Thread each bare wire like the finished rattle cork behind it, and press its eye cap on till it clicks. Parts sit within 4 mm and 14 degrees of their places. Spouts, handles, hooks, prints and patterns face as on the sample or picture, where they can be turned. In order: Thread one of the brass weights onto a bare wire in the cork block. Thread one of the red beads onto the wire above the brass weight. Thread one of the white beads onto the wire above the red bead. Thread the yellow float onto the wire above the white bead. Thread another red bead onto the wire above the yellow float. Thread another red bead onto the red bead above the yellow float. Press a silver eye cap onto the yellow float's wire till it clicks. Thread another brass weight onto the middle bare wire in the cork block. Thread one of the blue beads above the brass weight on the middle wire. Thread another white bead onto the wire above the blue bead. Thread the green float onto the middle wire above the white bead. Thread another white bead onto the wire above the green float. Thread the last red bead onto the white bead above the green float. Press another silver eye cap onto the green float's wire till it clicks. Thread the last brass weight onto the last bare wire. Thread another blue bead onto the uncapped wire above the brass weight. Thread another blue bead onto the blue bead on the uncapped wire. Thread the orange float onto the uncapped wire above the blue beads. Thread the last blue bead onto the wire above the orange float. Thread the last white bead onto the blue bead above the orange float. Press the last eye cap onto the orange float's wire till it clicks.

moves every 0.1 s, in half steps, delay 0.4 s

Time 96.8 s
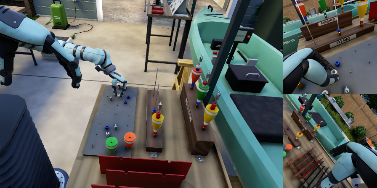C539 R463547311500600500599500514080t513490603i518589604m503590605e408520241 L483649428500587450400500501004t513474604i513452606m506463557e389610471

L561426459500476498500m500499498
L563428459500476500500
L565430458500476500500
L565432458500478498500
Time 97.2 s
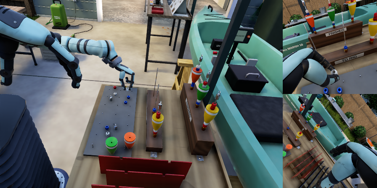C539 R464547311500600500599500514080t513490603i518589604m503590605e408520242 L494632421507587451401500484004t513474604i513452606m506463555e400604468

L561438459500478498500
L550450465500482500500
L537462475500486500500
L518478487
